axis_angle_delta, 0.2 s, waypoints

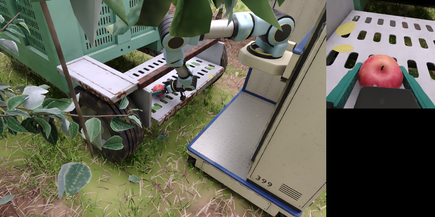R 294 -592 350, 5 -82 -57, -100 -7 1, 76. Camera 1118 63 1082, -62 -46 -63, -62 78 6

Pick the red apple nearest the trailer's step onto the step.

position: 0.0 -0.1 -0.4; rotation: 0.92 0.40 -0.01 0.7; gripper: 8.0
